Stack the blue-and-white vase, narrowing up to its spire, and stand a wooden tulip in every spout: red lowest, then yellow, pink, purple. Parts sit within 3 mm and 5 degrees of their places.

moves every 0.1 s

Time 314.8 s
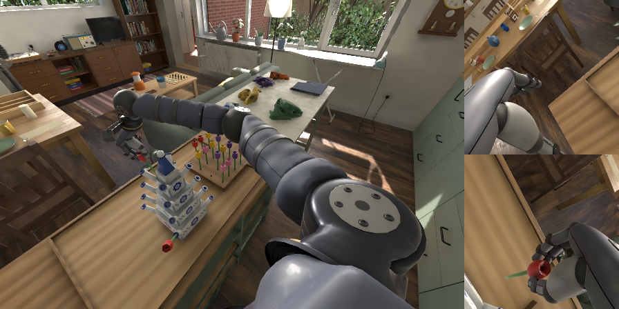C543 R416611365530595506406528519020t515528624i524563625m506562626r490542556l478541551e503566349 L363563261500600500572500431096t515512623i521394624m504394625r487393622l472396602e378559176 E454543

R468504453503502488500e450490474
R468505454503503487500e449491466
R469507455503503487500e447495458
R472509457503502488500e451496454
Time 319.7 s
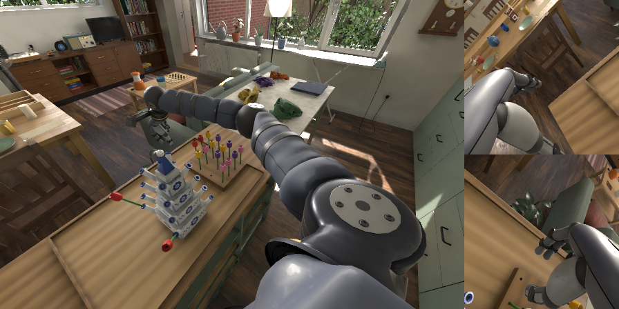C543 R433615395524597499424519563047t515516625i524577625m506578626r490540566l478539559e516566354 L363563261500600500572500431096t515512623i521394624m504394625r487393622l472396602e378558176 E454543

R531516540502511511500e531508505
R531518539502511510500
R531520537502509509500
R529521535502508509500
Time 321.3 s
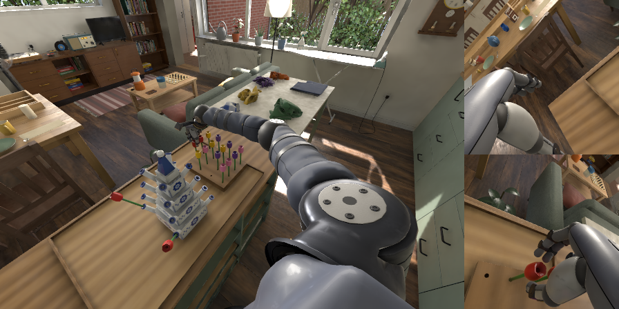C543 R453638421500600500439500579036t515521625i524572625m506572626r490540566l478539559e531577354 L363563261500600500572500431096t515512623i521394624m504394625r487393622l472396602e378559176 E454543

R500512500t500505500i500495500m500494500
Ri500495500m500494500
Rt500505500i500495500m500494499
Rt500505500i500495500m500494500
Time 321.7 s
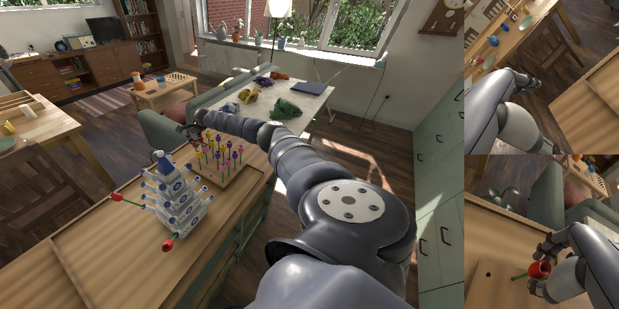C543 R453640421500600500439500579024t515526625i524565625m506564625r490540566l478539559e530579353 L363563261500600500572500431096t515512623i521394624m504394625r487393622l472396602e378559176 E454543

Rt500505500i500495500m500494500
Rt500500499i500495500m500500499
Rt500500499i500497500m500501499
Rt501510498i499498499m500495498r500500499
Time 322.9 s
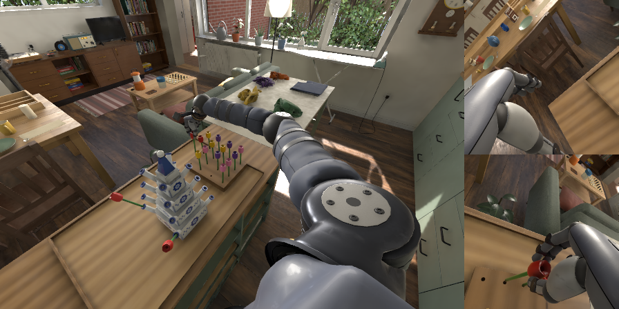C543 R453624421498600499439499579020t515528624i524562625m507562625r490540560l479540554e534572355 L363563261500600500572500431096t515512623i521394624m504394625r487393622l472396602e378559176 E454543

R502448487499501506500
R504449480498501507500t500514496r500501497l500501498
R508453473498502507500t501516496i499493498m499491497l500501498
R512459466498502508500t501518495m499490496r500501498
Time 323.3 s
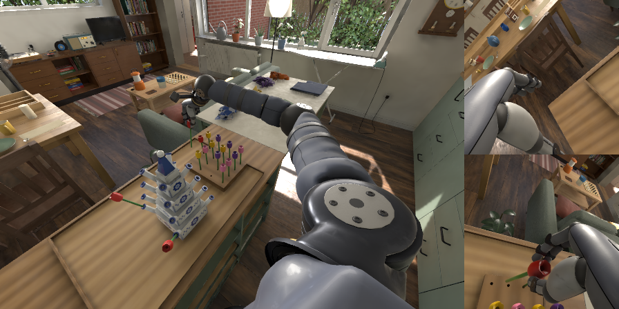C543 R455603411487599498442494581019t515528624i524562625m506562626r490541557l478542552e545566356 L363563261500600500572500431096t515512623i521394624m504394625r487393622l472396602e378559176 E454543

R516466461498501508500i498492497e539488495
R521475457497501508500r499502499
R525482454497501509500
R528491454497501509500
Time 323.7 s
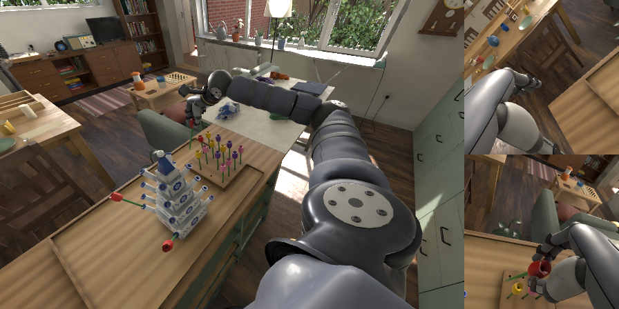C543 R464592392475597496444489582019t515528624i523562625m506562625r490543556l478542551e564562352 L363563261500600500572500431096t515512623i521394624m504394625r487393622l472396602e378559176 E454543

R531499455497502509500
R534507456497502510500
R536512457497501510500
R537517460497501509500
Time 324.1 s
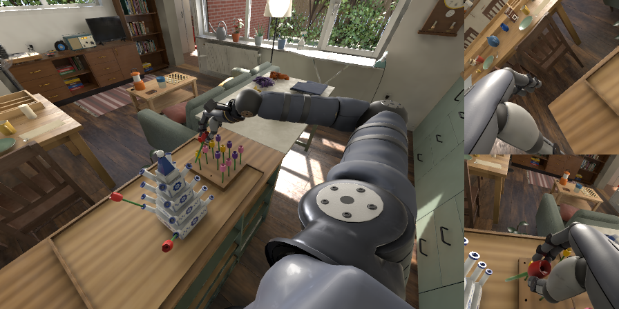C543 R479595374461592494448484584019t515528624i523562625m506562625r490543556l478542551e587556340 L363563261500600500572500431096t515512623i521394624m504394625r487393622l472396602e378559176 E454543

R537521462497501509500
R536525464497501509500t500515496i499494498e535475461
R536527467498501508500t499513497i500495499m500492497e529481462
R534529470498501508500e525492464
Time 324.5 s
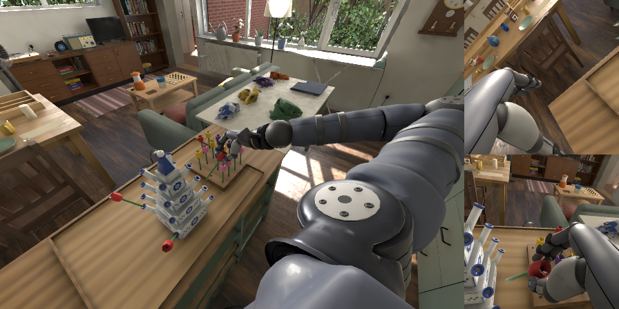C543 R494606359450586492453480586020t515528625i524562625m506562625r490543556l478542551e603546323 L363563261500600500572500431096t515512623i521394624m504394625r487393622l472396602e378559176 E454543

R531531473497501507500
R522528479498501505500
R512523487499500503500
R505513494499500502500
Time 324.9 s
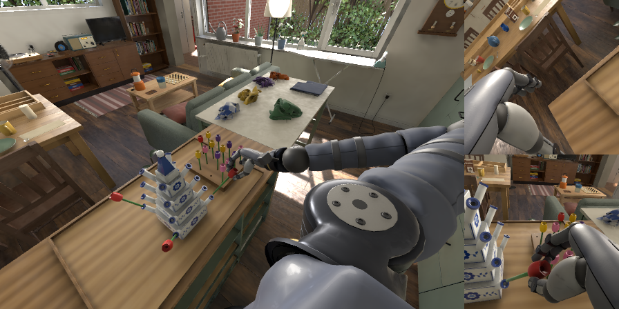C543 R501616352443582491455478587020t514528625i524562625m506562626r490543556l478542551e610550313 L363563261500600500572500431096t515512623i521394624m504394625r487393622l472396602e378559176 E454543

hold
R500501500
hold
R500501499500500499500
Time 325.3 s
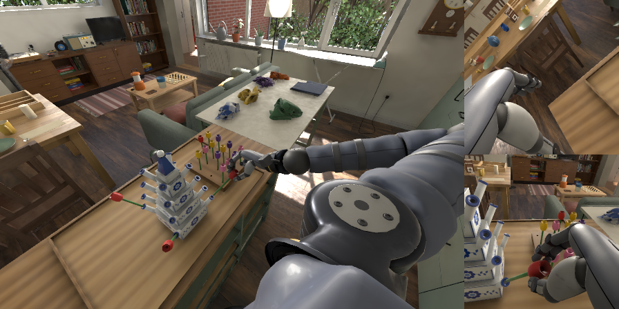C543 R502616351443581491455478587020t514528625i524562625m506562626r490543556l478542551e610551312 L363563261500600500572500431096t515512623i521394624m504394625r487393622l472396602e378559176 E454543

R498504500
R496506500500500499500
R494509500501500499500
R493510499501500499500t501513497
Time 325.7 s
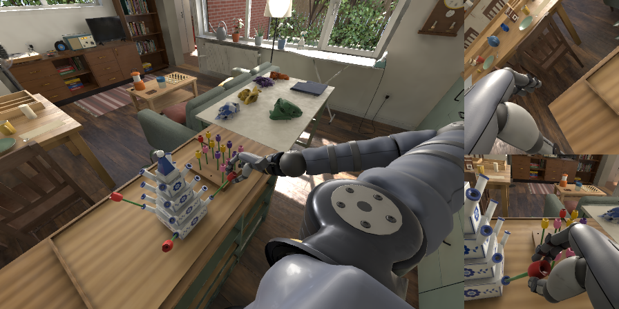C543 R500619351444582491455479587020t514528625i524562625m506562626r490543556l478542551e609553314 L363563261500600500572500431096t515512623i521394624m504394625r487393622l472396602e378559176 E454543

R491513498
R490516498
R490515499
R492511499
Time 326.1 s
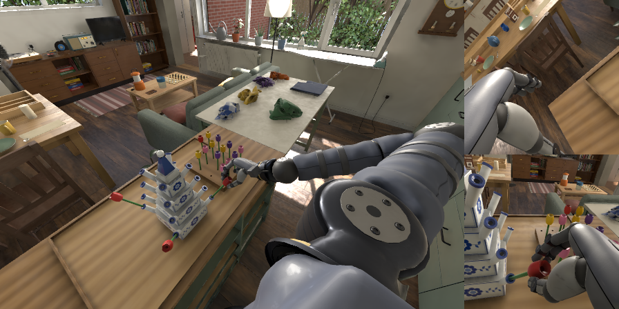C543 R496626350444583491455479587020t515528625i524562625m506562626r490543556l478542551e606558319 L363563261500600500572500431096t515512623i521394624m504394625r487393622l472396602e378559176 E454543

R495506499
hold
hold
Rt501514496m500491496
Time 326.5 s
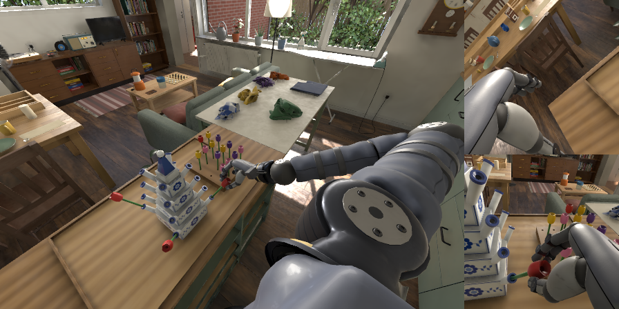C543 R495627350444583491455479587020t515528625i524562625m507562625r490543556l478542551e605559321 L363563261500600500572500431096t515512623i521394624m504394625r487393622l472396602e378559176 E454543

Rt501511497i499496499m500493497
Rt500504499i500499499m500498499
R501499500t500499500i500501500m500501500
Rt500498500i500502500m500502500
Rt500497500i500503500m500503500
Rt500496500i500504500m500504500
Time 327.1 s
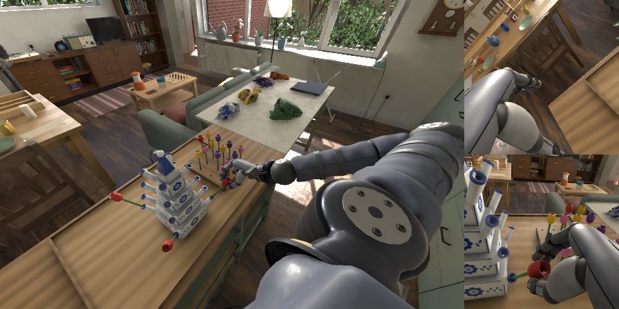C543 R495626350444583491455479587024t515525625i524564625m507565626r490543556l478542551e605558321 L363563261500600500572500431096t515512623i521394624m504394625r487393622l472396602e378559176 E454543

Rt500490500i500512500m500512500r500498504l501498502
R500499500t500492500i500512500m500512500r500499504l500499503
R505492501i499509500r500498507l501498506
R511485502m500503500
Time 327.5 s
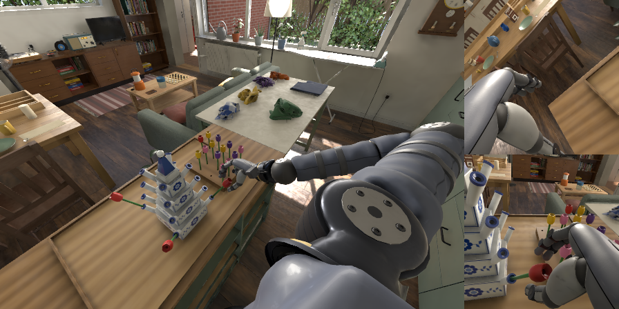C543 R496625350444583491455479587045t515517625i524576625m507577626r490541560l478540554e606558319 L363563261500600500572500431096t515512623i521394624m504394625r487393622l472396602e378559176 E454543

R512480506500501498500r500500504l500500503
R508478511500501495500r500500502l500500502
R501480521500502492500r500500502l500500502
R493483532501502490500
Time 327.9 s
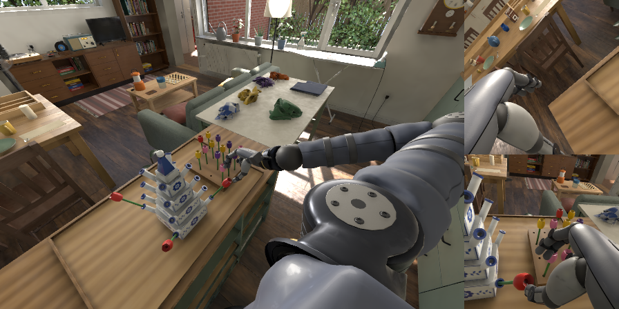C543 R500617356450586493455482588046t515516625i523577625m507577626r490541564l478540558e606550319 L363563261500600500572500431096t515512623i521394624m504394625r487393622l472396602e378559176 E454543

R485488541501502488500
R480492546501503487500r500500501
R478497547501503487500
R476500546501503487500
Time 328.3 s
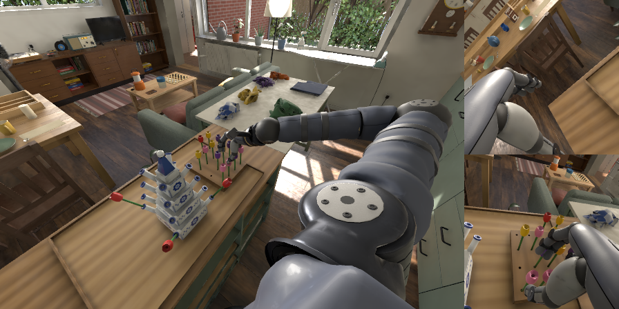C543 R494613372464593495456488589046t515516625i523577625m507577626r490541566l478539559e595552332 L363563261500600500572500431096t515512623i521394624m504394625r487393622l472396602e378559176 E454543

R475503545502503488500
R474506544502503489500
R474508545502503489500
R473509545502503490500
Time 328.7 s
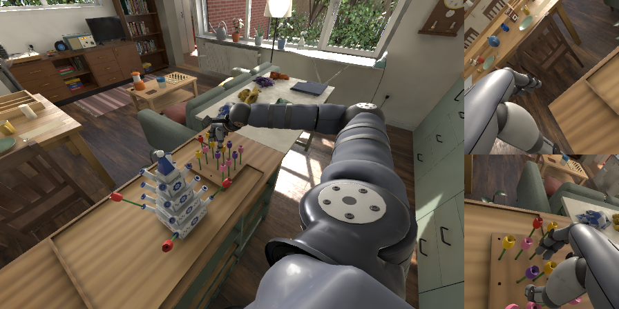C543 R483616391481598497457494590046t515516625i523577625m507577626r490541566l478539559e577561346 L363563261500600500572500431096t515512623i521394624m504394625r487393622l472396602e378559176 E454543

R473511544502502492500
R474512543502502493500e451509518
R474514543502502494500
R474514543502502495500
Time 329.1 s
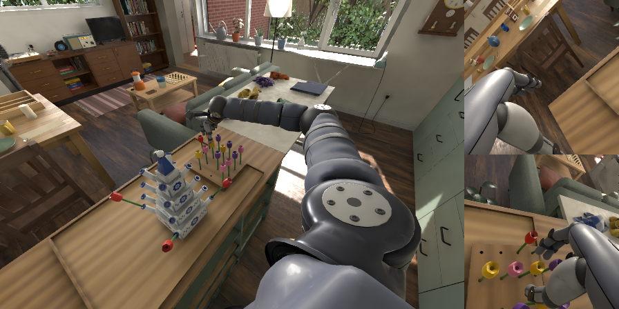C543 R471622412494600498460499592046t515516625i523577625m507577626r490541566l478539559e556566354 L363563261500600500572500431096t515512623i521394624m504394625r487393622l472396602e378559176 E454543

R475516541501501496500
R476516539502501497500
R481515531502501498500
R488512522502501498500
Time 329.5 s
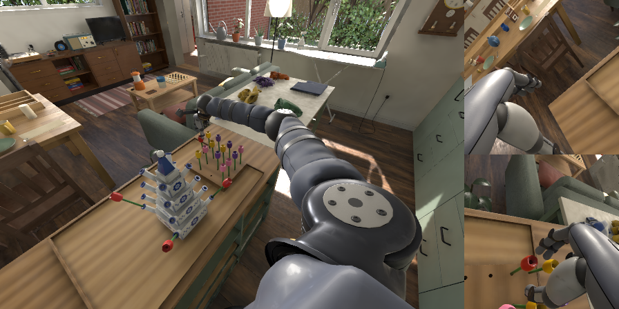C543 R461629427499600498461502592046t515516625i523577625m507577626r490541566l478539559e533571355 L363563261500600500572500431096t515512623i521394624m504394625r487393622l472396602e378559176 E454543

R495506513
R499501505502500500500
hold
hold
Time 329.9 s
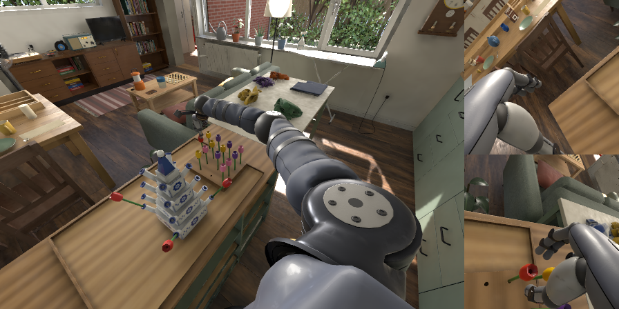C543 R459631430500600499461501592046t515516625i523577625m507577626r490541566l478539559e528571355 L363563261500600500572500431096t515512623i521394624m504394625r487393622l472396602e378559176 E454543

hold
hold
R499510501t500506500i500495500m500494500
R499520502501500500500
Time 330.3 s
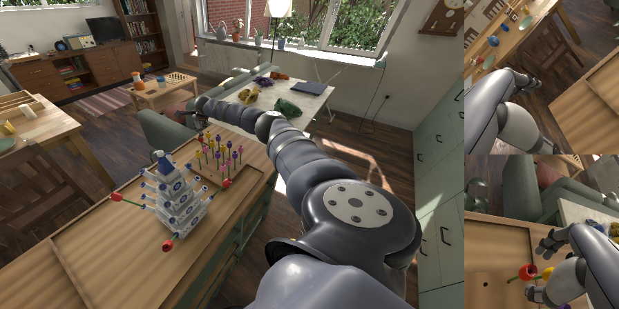C543 R459632431500600500461500592045t515517625i523576625m507576626r490541566l478539559e528572355 L363563261500600500572500431096t515512623i521394624m504394625r487393622l472396602e378559176 E454543

R500524502t500506500i500495500m500494500
R500521501t500505500i500495500m500494500
R500512500t500505500i500495500m500494500
Rt500505500i500495500m500494500
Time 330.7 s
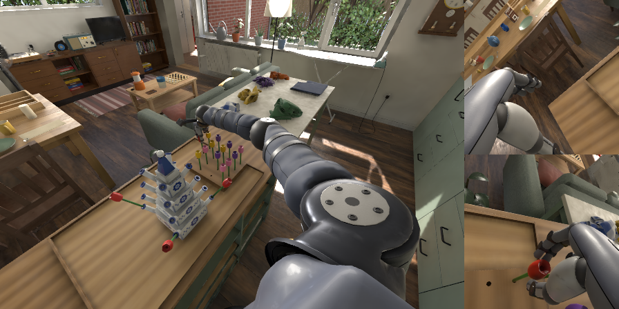C543 R459641431500600500461500592030t515524625i523569625m507568626r490541566l478539559e525576353 L363563261500600500572500431096t515512623i521394624m504394625r487393622l472396602e378559176 E454543

Rt500506500i500495500m500494500
Rt500506500i500495500m500494500
Rt500501499i500495500m500499499
Ri500495500
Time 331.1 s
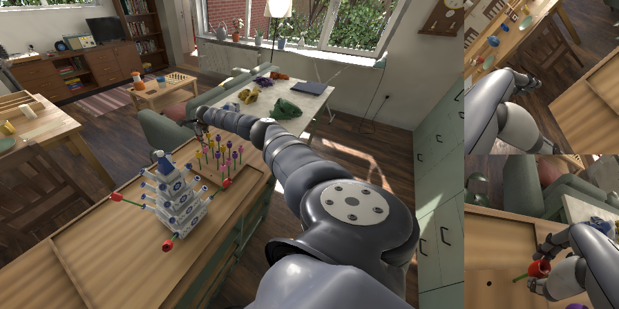C543 R459640431500600501461499592023t515527625i524565626m507564627r490541566l478539559e525576353 L363563261500600500572500431096t515512623i521394624m504394625r487393622l472396602e378559176 E454543

Rt500510498i500498499m500495498
Rt501517496i499496498m499492497r500500497l501500498
hold
Rm499491497r500500497l501500497
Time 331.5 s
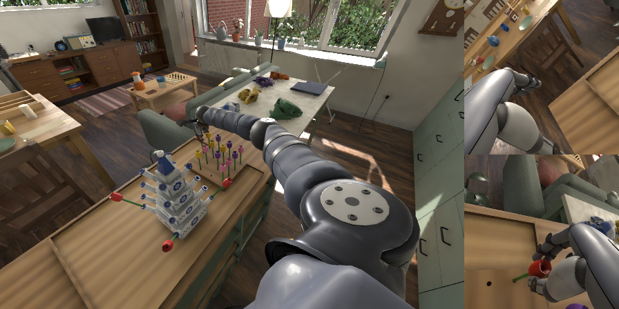C543 R459640431500600501461500592021t515528625i524564625m506564626r490541565l479539558e525576353 L363563261500600500572500431096t515512623i521394624m504394625r487393622l472396602e378559176 E454543

R500498500r500500497
R500490500i499495498l501500498
R500480500r500500497l500500498
R500473500e507485504
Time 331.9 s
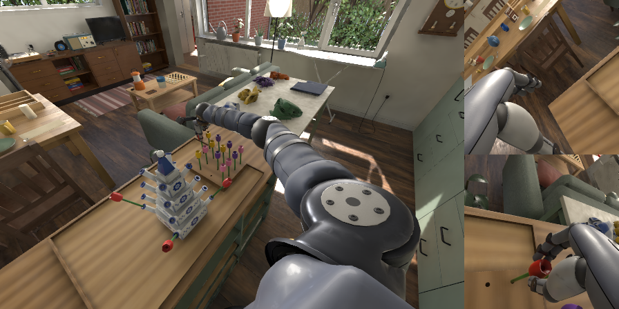C543 R459636431500600501461499592020t515528625i523563625m506564626r490540561l479540555e526574354 L363563261500600500572500431096t515512623i521394624m504394625r487393622l472396602e378559176 E454543

R500471499i500495499r500501497l500500498
R496478494497500500500
R492487487494499500500r500501497l500501498
R486490478490497499500
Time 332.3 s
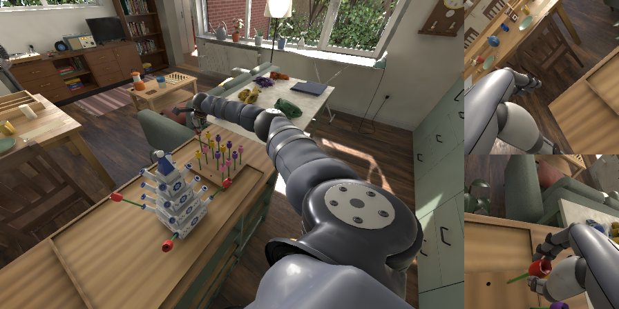C543 R458628430500600498461502592020t515529625i524563625m506564626r490541558l479540553e527570355 L363563261500600500572500431096t515512623i521394624m504394625r487393622l472396602e378559176 E454543

R482489470486497499500
R480489467484496499500r500501499l500501499
R480489467483496498500
R482487469482496498500l500501499
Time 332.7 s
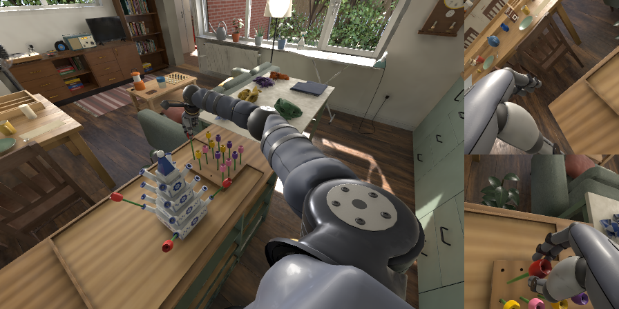C543 R451623416502597478456521588020t515529625i524563625m506564626r490542557l478541552e521567354 L363563261500600500572500431096t515512623i521394624m504394625r487393622l472396602e378559176 E454543

R483488470481496498500r499501499
R484489471482496499500
R484490472484496499500
R489494476487497499500
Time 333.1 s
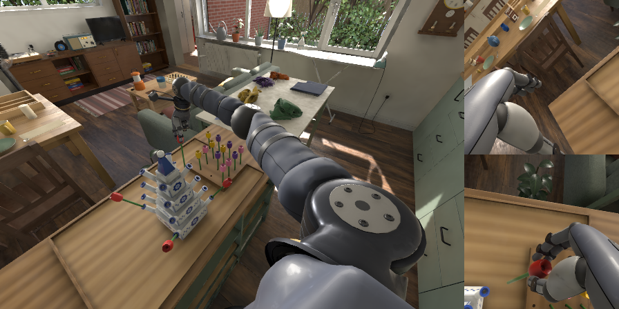C543 R443618402507588453452544576020t515529625i524563625m506564626r489543556l478542551e510565352 L363563261500600500572500431096t515512623i521394624m504394625r487393622l472396602e378559176 E454543

R492497481491498499500
R497499490495499499500
hold
hold
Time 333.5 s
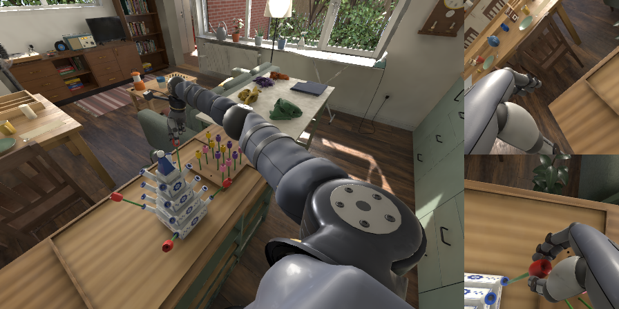C543 R441616395509582444451553569020t515529625i524563625m506564626r489543556l478542551e506564351 L363563261500600500572500431096t515512623i521394624m504394625r487393622l472396602e378559176 E454543

hold
R500504498502501502500
R501508495502502503500e525507506
R503510493
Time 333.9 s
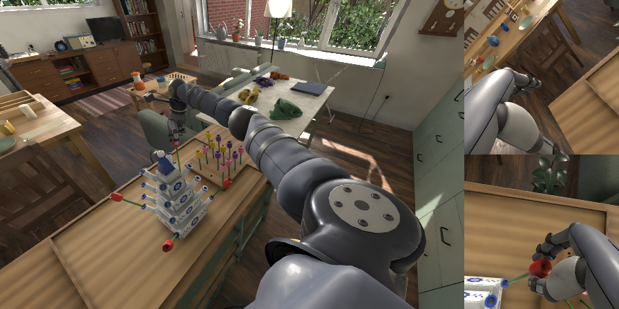C543 R441618394507583445451551571020t515529625i524563625m506564626r489543556l478542551e511566352 L363563261500600500572500431096t515512623i521394624m504394625r487393622l472396602e378559176 E454543

R503510492500500501500
R502513491
R501515490
R501515490
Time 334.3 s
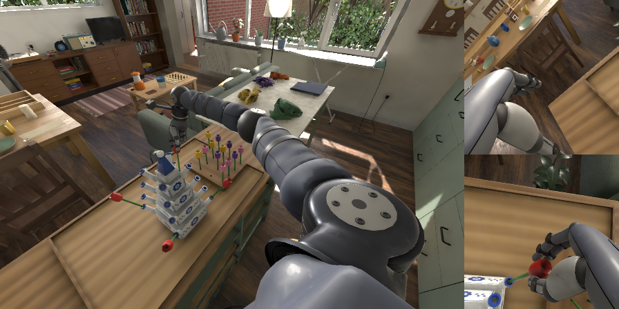C543 R441623391506583445450550571020t515529625i524563625m506564626r489543556l478542551e516569353 L363563261500600500572500431096t515512623i521394624m504394625r487393622l472396602e378559176 E454543

R501511491
R501506495
hold
R500500500
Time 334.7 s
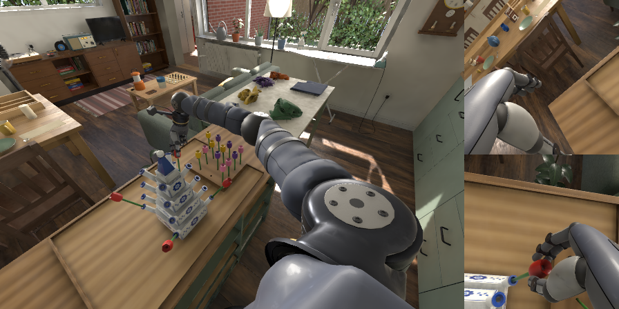C543 R442627388506583445450550571020t515529625i524563625m506564626r489543556l478542551e518571353 L363563261500600500572500431096t515512623i521394624m504394625r487393622l472396602e378559176 E454543

hold
Rt500512497i499495499m500492497
Rt500505499i499498500m500496499
R500499501t500499500i500501500m500501500
Rt500498500i500502500m500502500
Rt500497500i500503500m500503500
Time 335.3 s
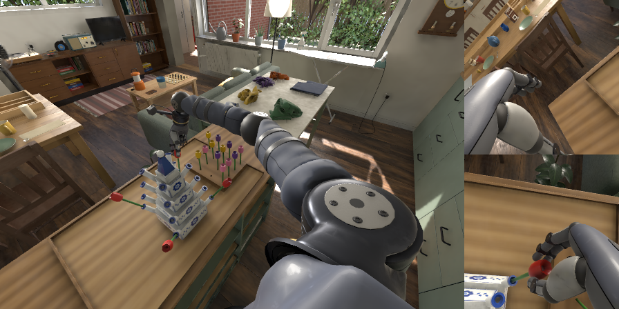C543 R442627389506583445450550571024t515526625i524565625m506566626r489543556l478542551e518571353 L363563261500600500572500431096t515512623i521394624m504394625r487393622l472396602e378559176 E454543

Rt500497500i500504500m500504500
Rt500492500i500509500m500510500r500499502l500499501
Rt500491500i500510500m500510499r500498506l501498505
R500494503i500508500r500499505l501499503
